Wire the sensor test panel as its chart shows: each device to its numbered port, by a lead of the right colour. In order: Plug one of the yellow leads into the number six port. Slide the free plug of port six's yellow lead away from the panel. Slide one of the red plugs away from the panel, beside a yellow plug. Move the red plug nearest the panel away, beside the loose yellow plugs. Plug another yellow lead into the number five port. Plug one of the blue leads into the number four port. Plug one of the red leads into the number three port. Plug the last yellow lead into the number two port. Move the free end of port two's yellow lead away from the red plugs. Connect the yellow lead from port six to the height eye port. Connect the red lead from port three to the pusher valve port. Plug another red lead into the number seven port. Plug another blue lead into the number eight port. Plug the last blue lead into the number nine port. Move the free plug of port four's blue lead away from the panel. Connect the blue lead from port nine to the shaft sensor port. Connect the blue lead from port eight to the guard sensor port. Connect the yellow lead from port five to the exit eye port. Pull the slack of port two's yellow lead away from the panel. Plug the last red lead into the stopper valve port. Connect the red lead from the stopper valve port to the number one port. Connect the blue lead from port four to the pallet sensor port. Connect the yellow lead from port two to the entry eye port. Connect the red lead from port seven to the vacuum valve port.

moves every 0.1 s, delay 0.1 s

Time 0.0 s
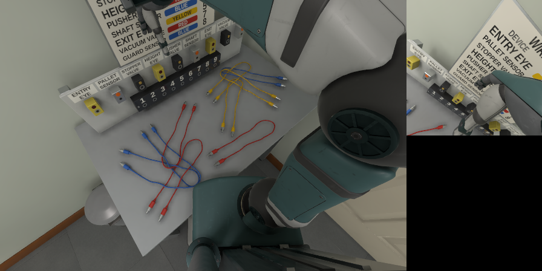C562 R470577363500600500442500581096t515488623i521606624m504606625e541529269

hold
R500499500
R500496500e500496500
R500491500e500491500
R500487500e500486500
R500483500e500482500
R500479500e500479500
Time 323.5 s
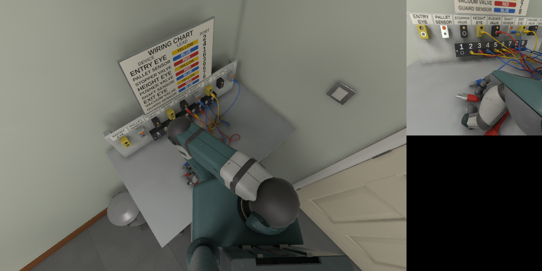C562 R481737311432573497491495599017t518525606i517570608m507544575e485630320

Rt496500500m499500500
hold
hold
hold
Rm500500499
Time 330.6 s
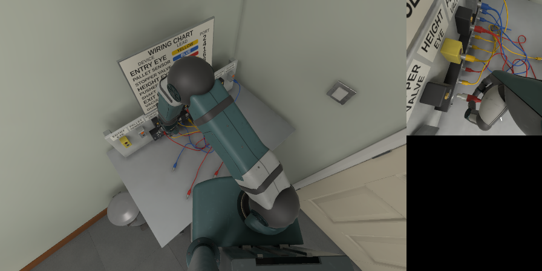C562 R451702357431572498570567526004t518533607i518558608m506545563e497568315

R494499508500501500500
R495499507
R496500505
R497500504i501493497
Rt501505497i501492496
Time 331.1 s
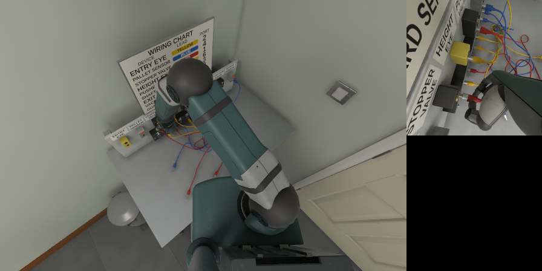C562 R447702361430572500570567525003t517533607i518558609m506545563e496570316

Rt502506497i502491495
Ri502491495
Rt502508496i502490494
Ri502489494
Rt503511494i503487492
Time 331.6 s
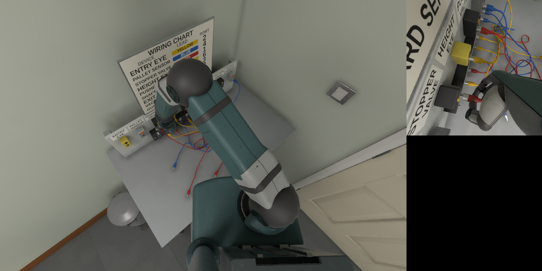C562 R447702361430572500570567525003t516534606i519558608m506545563e496571316

R497499503t504517490i504482488
R496498505t504518489i504481487
R495499507t504519489i504480487
R493499509
R492499510
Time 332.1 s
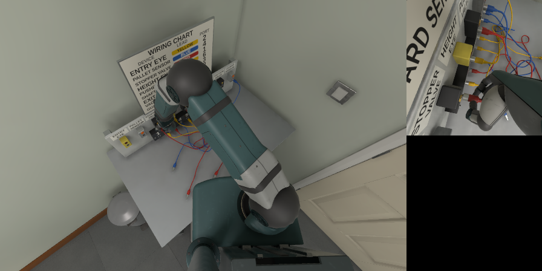C562 R447702362431572500570567524002t516534606i519557607m506545563e496571317

R492499509
R494499507
hold
hold
R497498503t504509496i501489495
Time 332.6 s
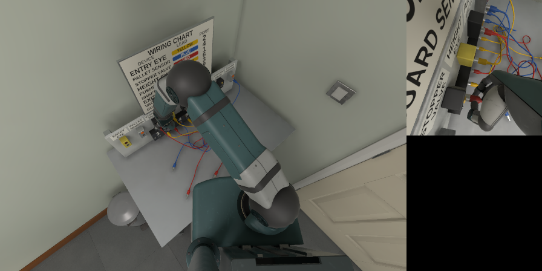C562 R445702364431572500570567524001t513535605i519557608m506545563e495572317

R499498500t501500500i500499500
R499498500t500498501i501501500
R499499500t500496500i501503499
Rt501492501i500507499m500499503
Rt502492502i499508499m500499506
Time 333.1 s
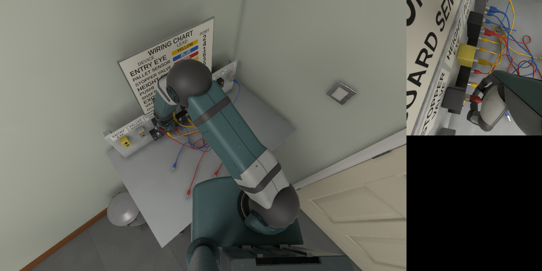C562 R446701363430572500570568525004t513534606i519560609m506545563e496571316

Rt503497500m500500506
R502498500t503498500i499503500m500500506
R505494500i499501500m500499505
R509489499500501500500m500499504
R513484496499502500500
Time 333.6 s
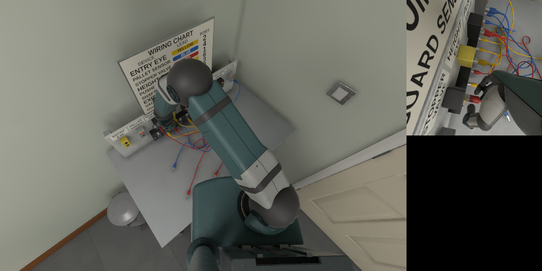C562 R446700363430572500570567525015t517526607i517568608m506544572e497570316

R515482490498503499500
R518485479495504497500m500500501
R519490468492505494500
R520497456488506490500
R520501447486506487500
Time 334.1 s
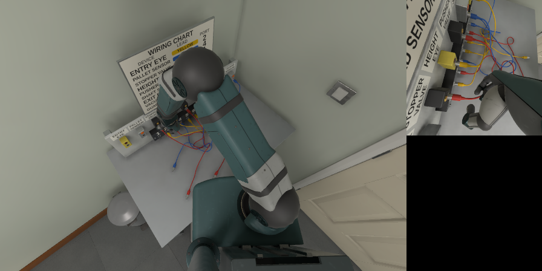C562 R455693355434575500574566516016t517525607i517569608m506543574e501561311

R520503443486506485500
R520503441486506483500
R521503441487505482500
R521505442489503481500
R521512445491501481500
